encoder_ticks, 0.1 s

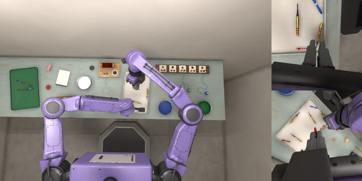R joints 99 24 89 75 -4 -145 -119, 481 -97 226, -44 -2 -90, -72 61 34, 5. L joints 97 10 72 105 68 85 -40, 371 -48 52, 0 0 -100, -95 32 0, 11. Torso joints 723. Base. Camera 341 -89 1169, 13 -1 -99, 2 -100 1
3178,2318,3058,2904,2002,404,698,5,3151,2166,2862,3243,2819,3018,1590,11,723,0,0,2048

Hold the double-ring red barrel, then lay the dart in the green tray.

3178,2318,3058,2904,2002,404,698,0,3132,2159,2848,3238,2803,3001,1605,11,723,0,0,2048
